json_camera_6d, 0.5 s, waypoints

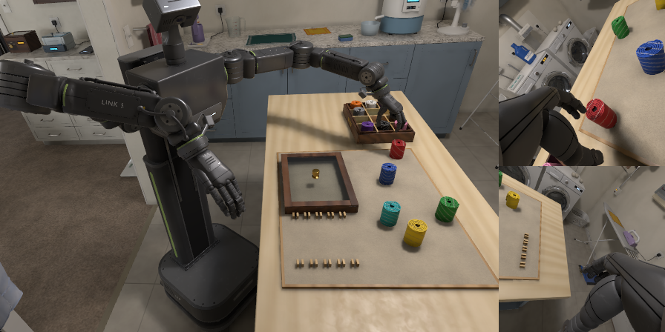R -54 71 682, 6 81 59, 75 35 -56, 81, tips 13 -10 103, 18 89 104, 3 90 105, -11 90 102, -24 88 86. L 510 -147 1181, 7 80 59, -77 -33 54, 55, tips 13 -5 104, 20 -73 105, 5 -73 105, -8 -34 55, -18 -33 49. Base. Camera 723, -7 -81 -59
{"right": {"position": [-0.054, 0.071, 0.682], "rotation": [0.657, -0.477, 0.584, 0.752, 0.347, -0.561], "gripper": 0.081, "thumb": [0.013, -0.010, 0.103], "index": [0.018, 0.089, 0.104], "middle": [0.003, 0.090, 0.105], "ring": [-0.011, 0.090, 0.102], "little": [-0.024, 0.088, 0.086]}, "left": {"position": [0.510, -0.147, 1.181], "rotation": [-0.631, 0.493, -0.599, -0.773, -0.334, 0.539], "gripper": 0.055, "thumb": [0.013, -0.005, 0.104], "index": [0.020, -0.073, 0.105], "middle": [0.005, -0.073, 0.105], "ring": [-0.008, -0.034, 0.055], "little": [-0.018, -0.033, 0.049]}, "base": [0.000, 0.000, 0.000]}

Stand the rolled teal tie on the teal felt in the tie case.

{"right": {"position": [-0.055, 0.071, 0.682], "rotation": [0.656, -0.478, 0.584, 0.752, 0.347, -0.561], "gripper": 0.081, "thumb": [0.013, -0.010, 0.103], "index": [0.018, 0.089, 0.104], "middle": [0.003, 0.090, 0.105], "ring": [-0.011, 0.090, 0.102], "little": [-0.024, 0.088, 0.086]}, "left": {"position": [0.446, -0.017, 1.008], "rotation": [-0.632, 0.490, -0.600, -0.772, -0.332, 0.542], "gripper": 0.056, "thumb": [0.013, -0.005, 0.104], "index": [0.020, -0.073, 0.105], "middle": [0.005, -0.073, 0.106], "ring": [-0.008, -0.034, 0.055], "little": [-0.018, -0.033, 0.050]}, "base": [0.000, 0.000, 0.000]}
